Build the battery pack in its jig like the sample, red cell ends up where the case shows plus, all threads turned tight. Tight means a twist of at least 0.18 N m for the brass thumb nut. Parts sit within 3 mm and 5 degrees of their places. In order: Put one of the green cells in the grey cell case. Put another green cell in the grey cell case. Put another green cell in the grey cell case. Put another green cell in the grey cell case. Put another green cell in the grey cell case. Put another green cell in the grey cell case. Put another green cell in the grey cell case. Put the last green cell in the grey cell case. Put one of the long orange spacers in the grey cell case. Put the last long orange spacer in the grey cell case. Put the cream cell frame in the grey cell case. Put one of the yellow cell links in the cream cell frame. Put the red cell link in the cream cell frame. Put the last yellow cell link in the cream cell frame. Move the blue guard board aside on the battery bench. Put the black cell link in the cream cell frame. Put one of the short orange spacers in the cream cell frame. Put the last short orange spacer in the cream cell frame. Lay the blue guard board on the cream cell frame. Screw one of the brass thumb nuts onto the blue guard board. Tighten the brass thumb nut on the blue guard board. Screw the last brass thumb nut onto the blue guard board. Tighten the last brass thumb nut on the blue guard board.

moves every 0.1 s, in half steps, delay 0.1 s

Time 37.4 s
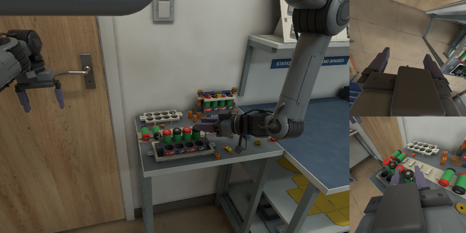C530 R528603415422537551555502583037e588503380 L395589406500600500595500532094e402553318

R457496529467522465500
R447504531461524460500
R440506529459526459500
R439510527457526460500
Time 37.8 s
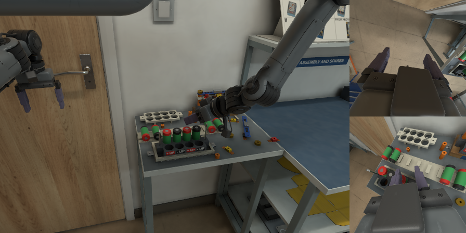C530 R516604422447570548571505570037e592490384 L395589407500600500595500532094e402553318

R446512527457524462500e471504552
R451514525457522466500e450512576
R451516525457522468500e427516597
R451520525456522471500e399522608
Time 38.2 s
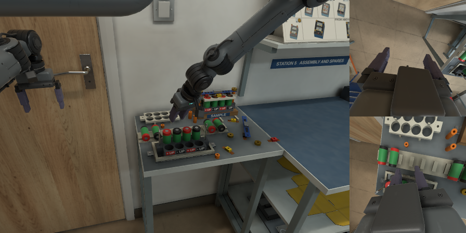C530 R504606427475593528583505555037e581492399 L395589407500600500595500532094e402553318

R451522525454524471500e379528604
R447526524450526471500
R444526521446528472500
R443526517449526473500
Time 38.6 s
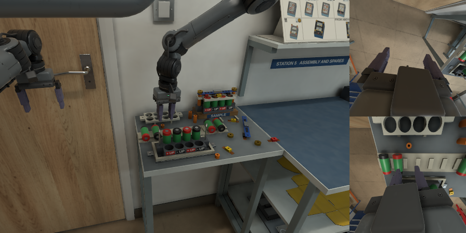C530 R493611433498600495593503537037e553499419 L395589407500600500595500532094e402553318

R452526514459522478500
R470530506475514487500
R487526500488506496500
R499514498495502497500
